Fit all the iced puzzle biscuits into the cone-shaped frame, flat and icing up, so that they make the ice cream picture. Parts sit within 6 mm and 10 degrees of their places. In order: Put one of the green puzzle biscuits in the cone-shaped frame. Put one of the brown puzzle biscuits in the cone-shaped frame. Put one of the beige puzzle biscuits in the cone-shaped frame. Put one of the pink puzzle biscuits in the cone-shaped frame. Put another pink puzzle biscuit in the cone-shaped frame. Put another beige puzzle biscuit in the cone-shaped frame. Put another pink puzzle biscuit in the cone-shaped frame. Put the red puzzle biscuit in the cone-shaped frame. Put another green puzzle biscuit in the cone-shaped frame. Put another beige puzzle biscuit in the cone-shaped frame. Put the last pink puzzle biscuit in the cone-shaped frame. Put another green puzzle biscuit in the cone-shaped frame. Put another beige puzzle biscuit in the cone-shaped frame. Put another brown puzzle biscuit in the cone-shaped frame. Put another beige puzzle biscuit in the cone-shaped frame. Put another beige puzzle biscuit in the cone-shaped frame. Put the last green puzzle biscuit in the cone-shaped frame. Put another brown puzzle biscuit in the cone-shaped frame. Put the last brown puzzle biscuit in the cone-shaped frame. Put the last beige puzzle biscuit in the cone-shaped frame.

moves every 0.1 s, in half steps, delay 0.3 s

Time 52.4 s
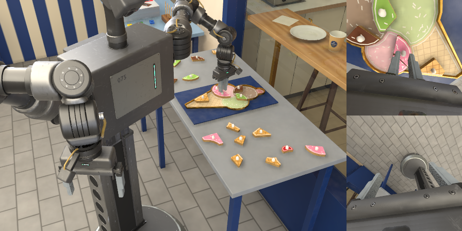C538 R450668394500600500400500507110e389596407 L555762643500600500421500439019e509659663

L535490390500492502500e594514481
L538496377500490500500e612516471
L540500371500490500500e627514458
L540500369500488500500e635518442
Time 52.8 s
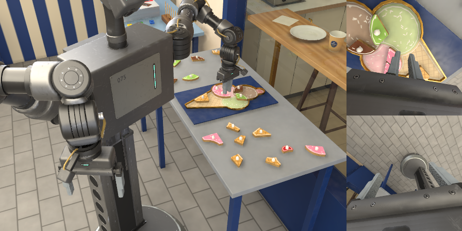C538 R450668394500600500400500507110e389596407 L560758627500600500424500435019e521659661

L540500367500488500500
L540498369500490500500
L540500367500490500500
L538500369500490500500
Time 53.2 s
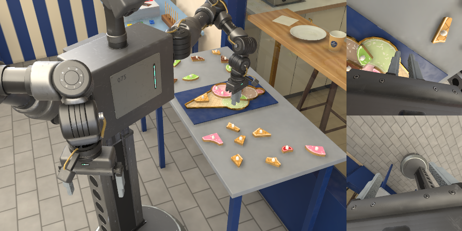C538 R450668394500600500400500507110e389596407 L568758602500600500429500430019e546662651

L538500367500488500500
L538498371500488500500
L540498369498488500500e586500373
L540500371498490500500e572498373
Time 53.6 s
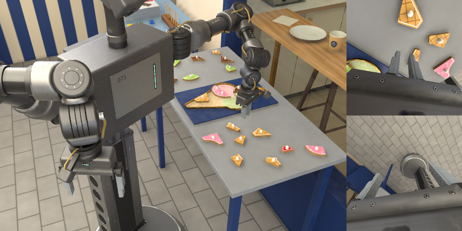C538 R450668394500600500400500507110e389596407 L576758577500600501434500425019e571663630

L540500371498490500500e562494371
L536500376500490500500e550500373
L535500388500490500500e537502390
L529502404500490500500e525504408
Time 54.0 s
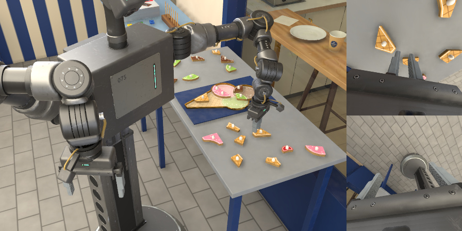C538 R450668394500600500400500507110e389596407 L583758551499600500439500420019e586662606

L523502424e517500424
L517504444500494498500e509502446
Re500498502 L512502464e506502464
L506502478
